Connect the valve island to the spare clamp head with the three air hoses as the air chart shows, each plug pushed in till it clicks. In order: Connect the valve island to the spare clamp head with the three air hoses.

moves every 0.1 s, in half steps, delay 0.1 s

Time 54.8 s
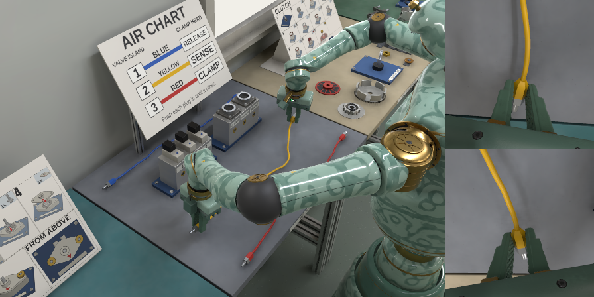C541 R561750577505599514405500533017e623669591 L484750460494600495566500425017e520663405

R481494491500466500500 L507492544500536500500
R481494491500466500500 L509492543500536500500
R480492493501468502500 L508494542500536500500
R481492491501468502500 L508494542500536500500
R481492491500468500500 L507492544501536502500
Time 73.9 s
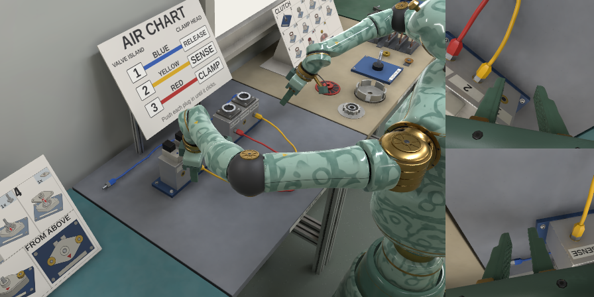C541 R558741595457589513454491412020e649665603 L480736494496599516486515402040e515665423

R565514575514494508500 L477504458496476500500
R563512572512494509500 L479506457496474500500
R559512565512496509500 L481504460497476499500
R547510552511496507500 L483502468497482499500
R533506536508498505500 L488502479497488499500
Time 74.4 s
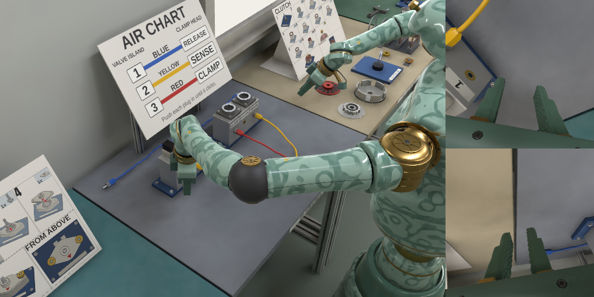C541 R573744613450584520459498409020e666667605 L475737484494599512507512401040e516665419

R517502518 L494502490
hold
R500498500500500500500
hold
hold
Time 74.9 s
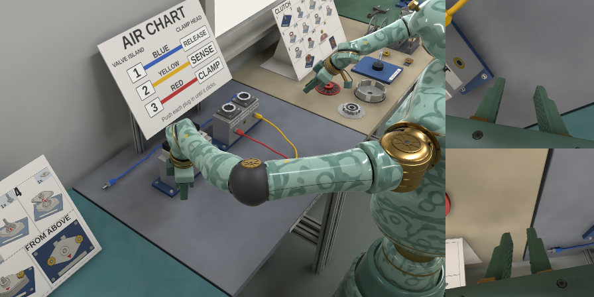C541 R578745617448582522460500408020e672668605 L473738481494599510513511401040e516665418

B501501500
B504502500
B507504500
B510506500
B512507500
B514508501
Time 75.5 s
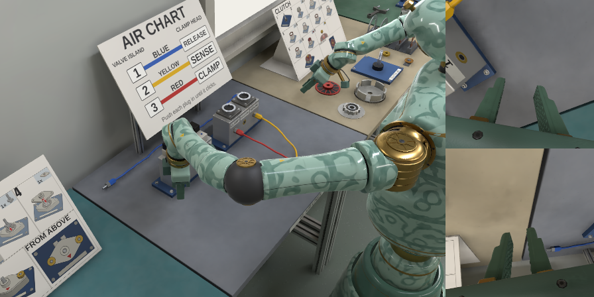C541 R574745618448582523460500408020e667668606 L469738482494599510512511401040e511665418

B516510501
B519511500
B521512500
B522513500
B523514500
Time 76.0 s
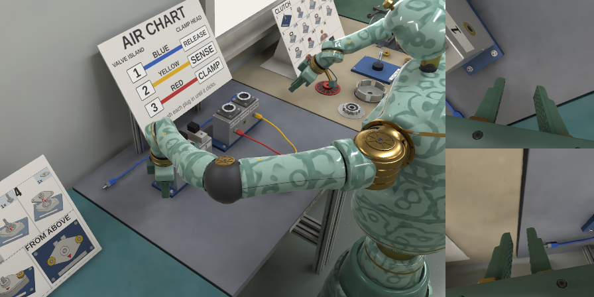C541 R563745619448582522460500408020e657668607 L459738483494599510513511401040e502665419

B524514501
B525515501
B525515500
B526515500
B525515500
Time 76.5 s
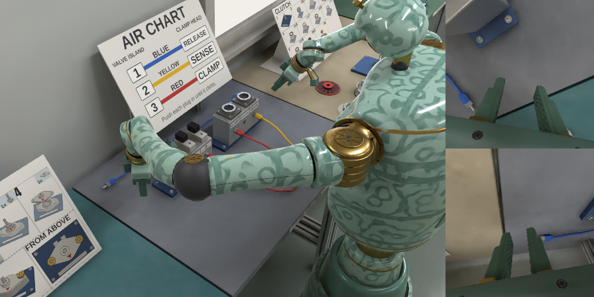C541 R546745621448582522460500408020e638668609 L441738485494599510513511401040e483665422

B524514500
B523514501
B522513501
B521512500
B519511500
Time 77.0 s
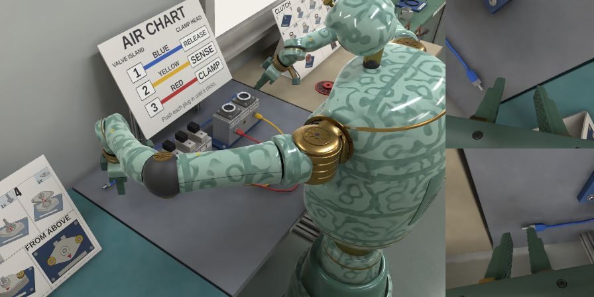C541 R530745623448582522460500408020e623668611 L426738486494599510513511401040e468665423

B517510500
B515509500
B512507500
B510506500
B507504500
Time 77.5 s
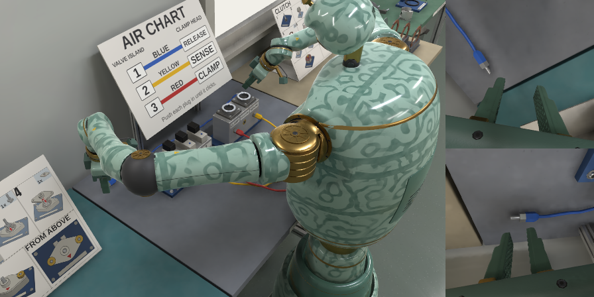C541 R521745624448582522460500408020e615668612 L417738488494599510513511401040e461665424

B504502500
hold
hold
hold
hold
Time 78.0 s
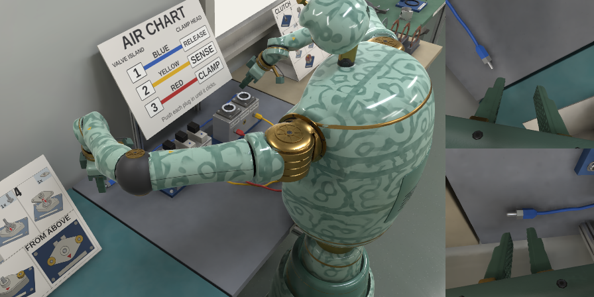C541 R519745624448582522460500408020e613668613 L415738488494599510513511401040e458665425

R484508496
R466520494
R457530498
R459534501
R465536504
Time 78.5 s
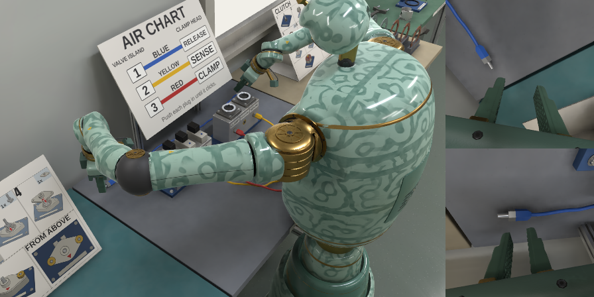C541 R513750624448582522460500408020e606671612 L415738488494599510513511401040e458665425

R475536505
R492526495
R509516481
R522506473
R526504473
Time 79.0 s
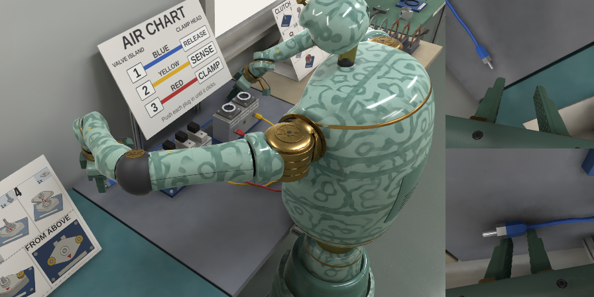C541 R508758623448582522461500408020e600676611 L415738488494599510513511401040e458665425

R516504484
hold
R503502498
hold
hold
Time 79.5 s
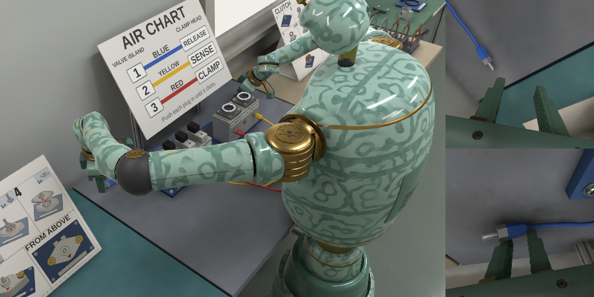C541 R511758619447582522460500408020e603676611 L415738488494599510513511401040e458665425

hold
R510482506499502498511 L500502507500492500500
R519462512496506498517 L496506514497484499500
R520460514492516498500 L497508515497482499500
R518470515489526497500 L497508515497484499500
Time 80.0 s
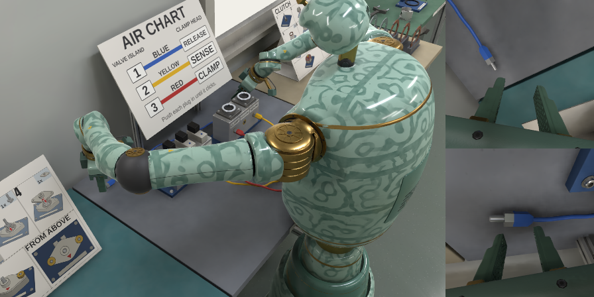C541 R514753621449583523457498410037e606672612 L414739490494599508520510403040e458665428

R514482512486532496500 L497506511497486499500
R511490510485534497500 L498504508500488500500
R510496508485532497500 L499502510500490500500
R509500507486532496503 L500502507500492500500
R509502507486532496500 L500504507500492500500
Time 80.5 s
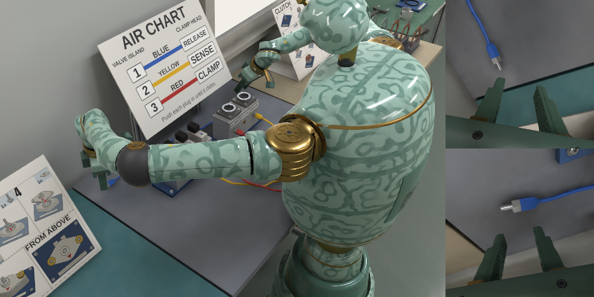C541 R517749624458587525434489426037e606671612 L414740493494600506532508405040e457666432

R508502505485532497500 L500504507497492499500
R508502505485532497500 L500502507497492499500
R508502505485532495500 L498502508500490500500
R509502504485532495500 L498504508500490500500
R509502504486532496500 L498504508500490500500
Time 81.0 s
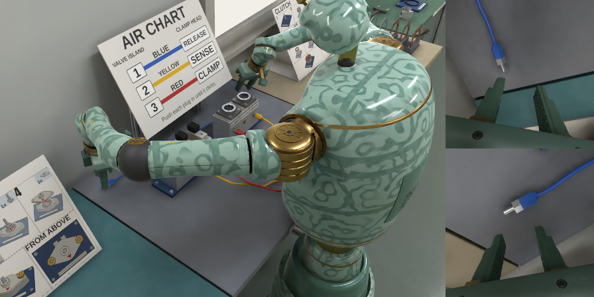C541 R519750625469592524414483452040e603672612 L413741495494600505539507408040e457666435

R509504504485532497500 L498502508497490499500
R509502504485532497500 L498504508497490499500
R509502504486532496500 L498504508500488500500
R509502504486532496500 L498504508500488500500
R508502502485532497500 L499504510497488499500
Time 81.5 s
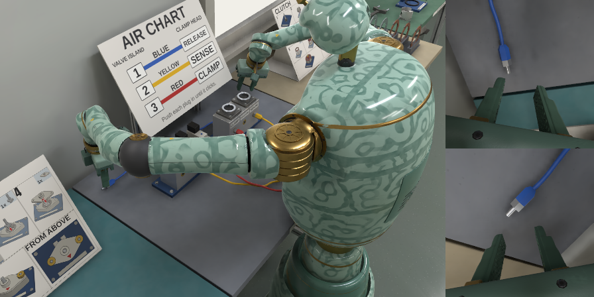C541 R522751627479596519403482484040e601672612 L413743498494600503549506413040e457667440

R508502502485532497500 L497506511497488499500
R509502504486532496500 L497506511500488500500
R508502502486532496500 L500504512500488500500
R507502500485532497500 L500504512497488499500
R508502502486532496500 L501504513497488499500
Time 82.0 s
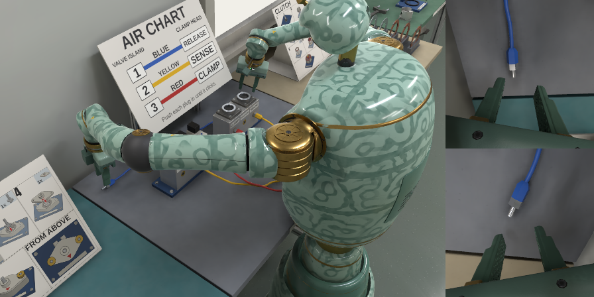C541 R524752628486598511403484518040e599673611 L412745501495600501559504419040e458668445

R509502504486532496500 L504502514498486501500
R507502500485530497500 L505502513498486501500
R507502500486530496500 L505502513496488500500
R505502501486532496500 L506502515496488500500
R505502501486532496500 L508502514497488502500
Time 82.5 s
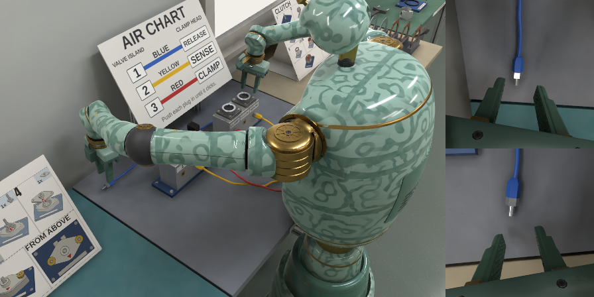C541 R526753628491600500413492548040e597675611 L413746505495600497569501427040e458669452

R505500501487528498500 L509500511498490501500
R505500501490522499500 L506498510498492501500
R503500501495516499500 L505500509498494501500
R502500499497508499500
L503500501500498500500
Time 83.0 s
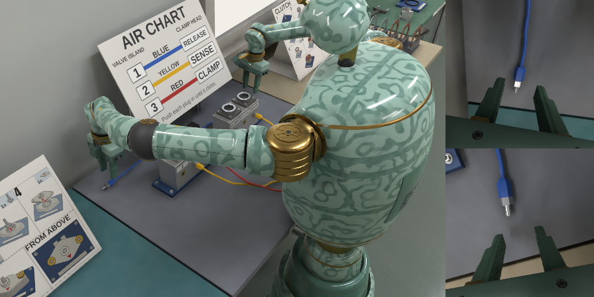C541 R527754629492599492427500569040e596676611 L414746508495600494575500434040e459670456

R502498499500500500500
hold
R499500498500502500500
R494502490501508497500 L499506498
R487504478502514496500 L498516497500498500500
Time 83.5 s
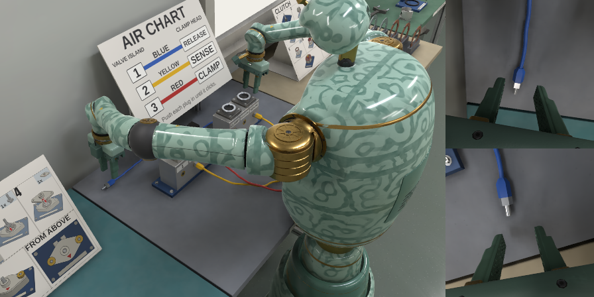C541 R527754628492599491428501569040e596676611 L415746508495600494576500435040e459670456

R479508464503522494500 L498526497500496500500
R475512457505526492500 L496532498500494500500
R474514464510520489500 L496532498
R477516472512510486500 L499530498
R481514479512504486500 L500522500
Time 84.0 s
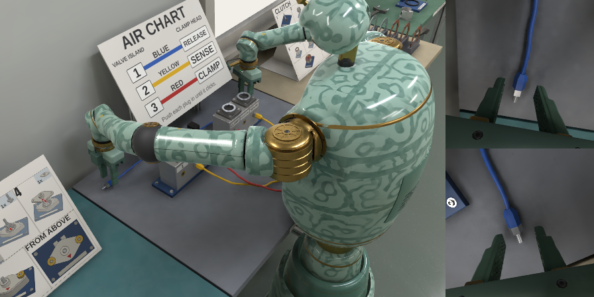C541 R521757620498600497442501582040e589678609 L414754508495600494578500437040e460675459

R487510487510500489500 L502516499
R495504491506498494500 L502508499
hold
R500498500500500500500
R500498500500500500460 L502498499498500501460
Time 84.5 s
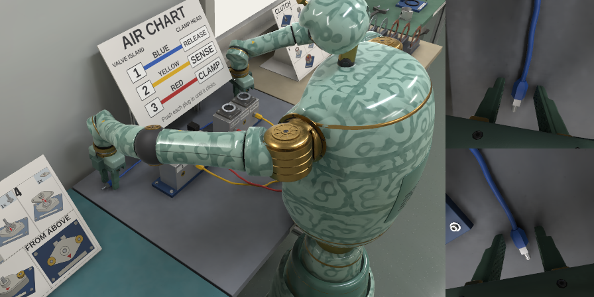C541 R518759616507600505443500582040e581678606 L414758508495600494578500437040e461677460

hold
L500500500500500500500
hold
hold
hold
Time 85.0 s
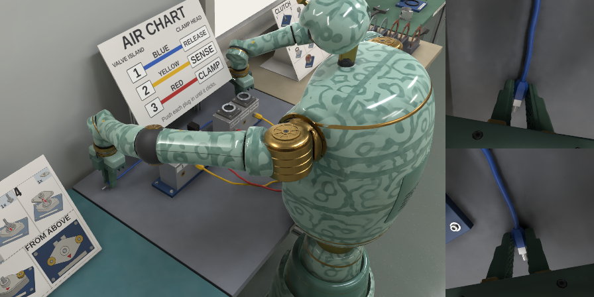C541 R518759616507600505443500582017e581678606 L414758508495600494578500437017e461677460

hold
R500496500494500506500 L505496497506500494500
R500492500485500511500 L508494493513500490500
R502486499478500518500 L513492490518500487500e489490462
R502482499474498522500 L517488490520502483500
R503482498472492523500 L521484488523504484500
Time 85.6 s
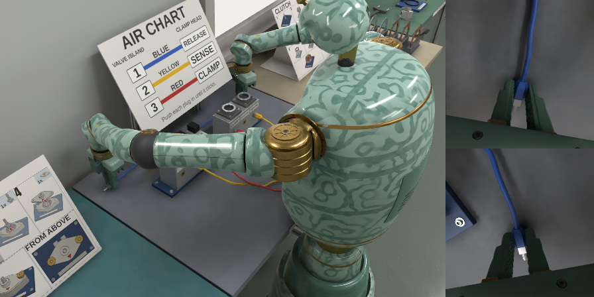C541 R518757616497600492443505582017e586679608 L416757506503600504578500437017e460676455

R503480498475488524500 L523484484525506483500
R507480496481482523500 L527484482522510487500
R510480497487474521500 L528482481520512491500
R512484497497470518500 L528484481516514495500
R512486497505468516500 L527486482511518498500
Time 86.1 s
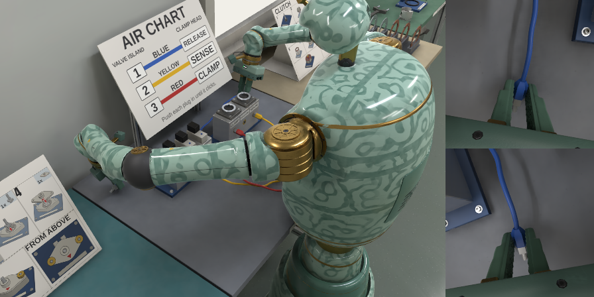C541 R520752616479594472426504567017e597680610 L423752501515596524571506430017e458675435

R511488496508466514500 L527486482508518502500
R511488496510466513500 L528486484508518502500
R514486496510468513500 L525484483508518502500
R512480497510468513500 L525478483508518505500
R511458498511470510500 L523458489506518506500
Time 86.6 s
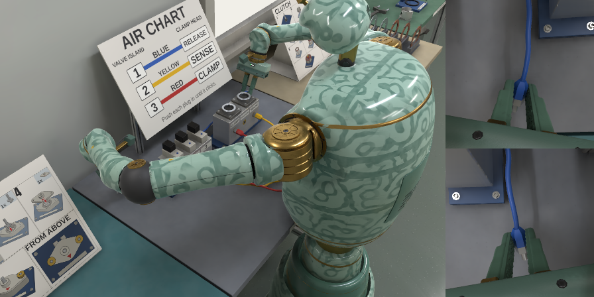C541 R523748615476593473409488540017e604678611 L430748497517594528557514419017e459673424

R511434498511472507500 L520434491503518505500
R509414499509480504500 L512412497500514504500
R504398500507486500500 L506396503499512505500
R503392501508490498500 L502392503497510506500
R504392500510490497500 L505392501495510508500e500450500
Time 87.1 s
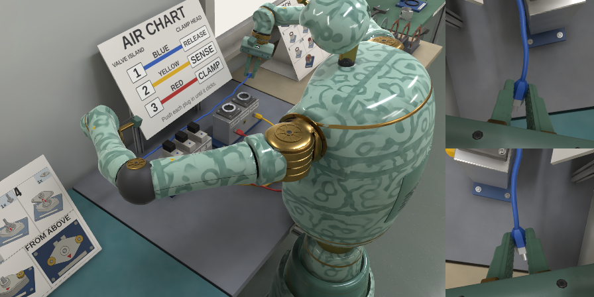C541 R524727615477594477404482522017e607670612 L433726496515595528546518413017e460665418

R517400490511484496500e509446499 L519400493494516510500e504448491
R532416476514478496500 L537414483494524513500
R547446458516472495500 L553444469492528514500
R557476448518468494500 L565476460490530515500
R562494443518468494500 L570492457490532515500
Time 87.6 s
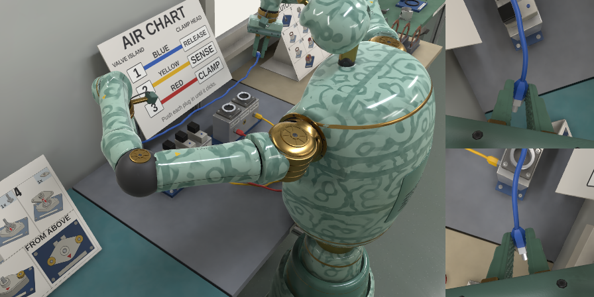C541 R532706608483598486402483499017e612657612 L443706491507598520525518405017e462654413

R563500442518468494500 L571498456489534513500
R559506442518468494500 L573504459489534513500
R552514442515468494500 L570512466490534515500
R537530441515466494500 L564528479489534513500
R521548441515466494500 L561546494490534511500
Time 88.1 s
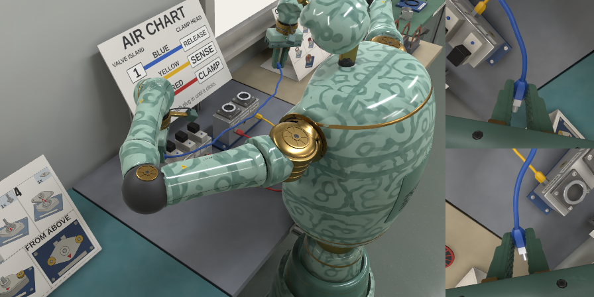C541 R548709591490600500407491463017e623657611 L464708481496599510488509401017e466655403

R501566442512466493500 L556566513492534510500
R486580441509466495500 L551578528493534509500
R472578437507468496500 L545576534494532506500
R462572432505470497500 L544570535496532505500
R454558425503472501500 L535556533499528503500
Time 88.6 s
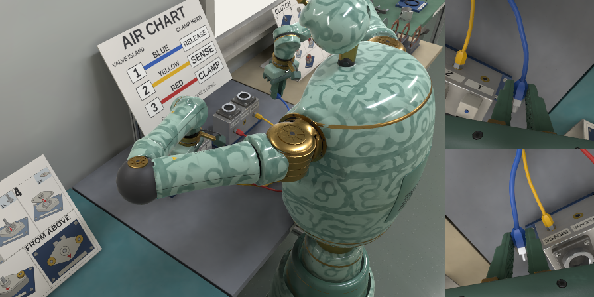C541 R544727576495600506422500438017e609661613 L477727487491600505460501408017e461660414

R447548422501474502500 L529544534500524500500
R446548432498478501500 L521542532500522500500
R449550449498480501500 L510546529502522499500
R461544477498484501500 L497544523503516501500
R476536498498490501500 L488536514501510502500
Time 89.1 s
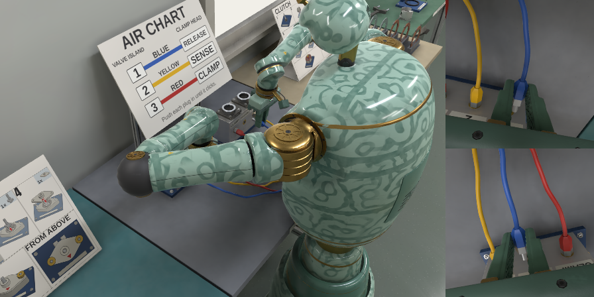C541 R531742559493600506438500422017e583669608 L482740495492599506440500420017e458668427

R490522506501496502500 L491520508
R498506504501498502500
hold
hold
hold
hold
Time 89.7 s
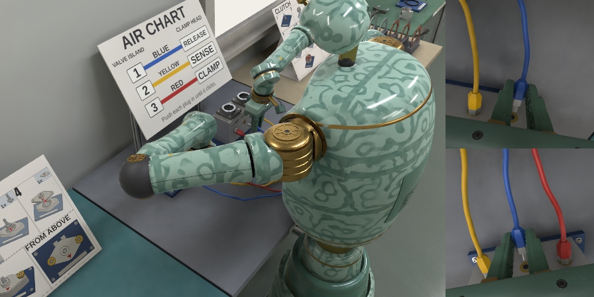C541 R528746559493600505440500420017e581672607 L481744497491599507438500422017e458672428

hold
L498500501
hold
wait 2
R494498506499500498500 L494500506499502498500
R488498512 L487502510
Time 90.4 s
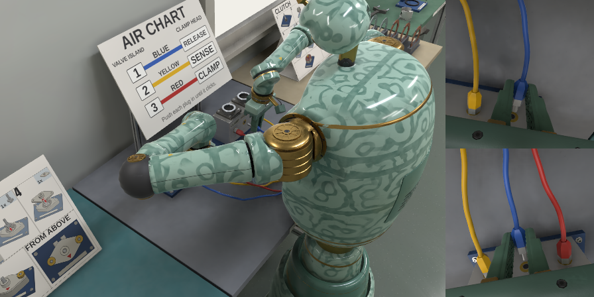C541 R528746560493600505440500420017e581672607 L480744497492599507438500422017e458672429

R490498511 L487502510499500498500
R491498508 L491500508
R491498505 L492498507
R491498505 L492498507
R494500506 L492500507
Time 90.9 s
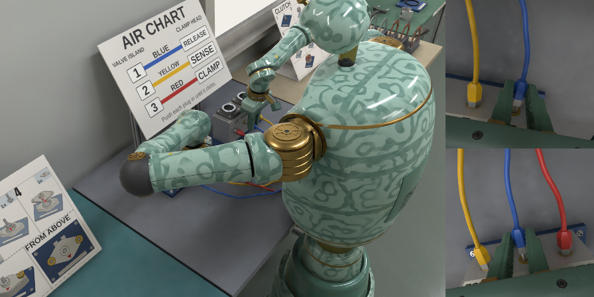C541 R526745562493600505440500420017e580671607 L477745499493600506438500422017e458672430

hold
hold
L493500504
hold
hold
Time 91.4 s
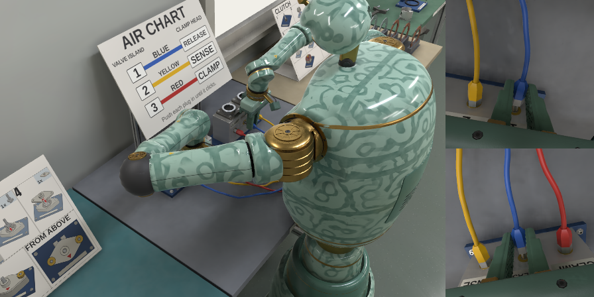C541 R525745563493600505440500420017e580671607 L477744500493600506437500422017e458672430

hold
L496500505502500499500
L496500505503500501500
L496500505
L494498506
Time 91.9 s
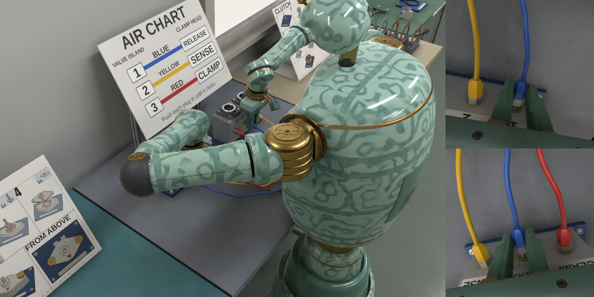C541 R525745563494600505440500420017e580671607 L477744500493600507437501422017e458672430

hold
L492498507503502501500
hold
L498498504
L496498505
hold
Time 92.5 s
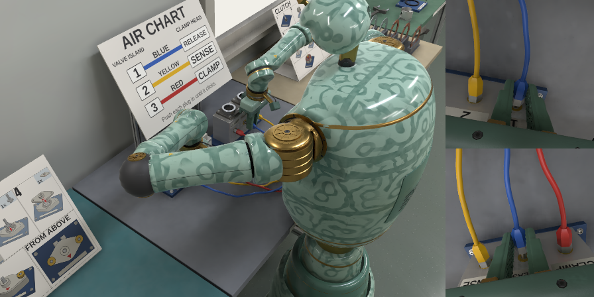C541 R525745563494600505440500420017e580671607 L476744501494600507437502422017e458672430

L494498506
hold
L491498505
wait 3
L500500500500500500500
hold
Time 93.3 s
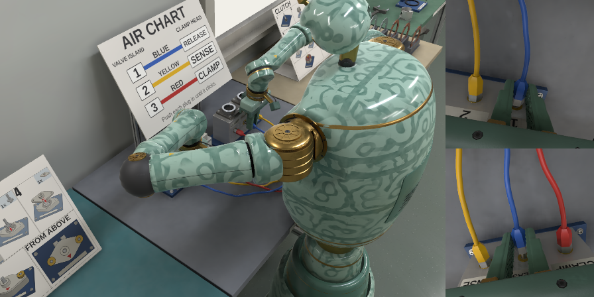C541 R525745563493600505440500420017e580671607 L475744501494600507437502423017e458672430

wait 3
L498500501
R496500505 L496500505499498503500
R492500507 L492500507
R489500509 L489500509499498503500
R485500511 L487500510
